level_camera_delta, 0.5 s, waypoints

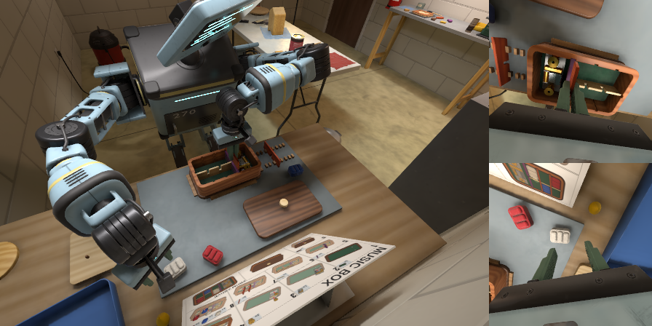R -184 561 149, -1 100 1, -50 1 -87, 54. L -20 557 510, 1 100 1, -89 1 -45, 5. Base. Camera 681, 3 76 65, 100 -3 0

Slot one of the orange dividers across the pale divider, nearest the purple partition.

R500500501 L461512481499500501496 B500500500
